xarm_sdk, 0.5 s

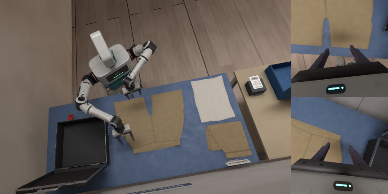R 655 -229 156, 37 -9 -92, -23 -97 1, 80. L 381 12 173, 0 1 -100, -21 -98 -1, 89. Base. Camera 987 -89 1556, -36 11 -92, 55 83 -12
right.set_servo_cartesian([655.4, -229.5, 155.7, 179.4, -22.4, -12.8])
right.set_gripper_position(531)
left.set_servo_cartesian([381.0, 12.3, 173.1, -179.6, 0.0, -12.2])
left.set_gripper_position(591)
base.move(0.0, 0.0, 0.0)

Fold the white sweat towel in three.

right.set_servo_cartesian([692.1, -223.0, 116.9, 179.9, -28.1, -16.0])
right.set_gripper_position(472)
left.set_servo_cartesian([344.7, -49.5, 136.5, -179.9, 0.0, -17.1])
left.set_gripper_position(491)
base.move(-0.1, 0.0, 0.0)
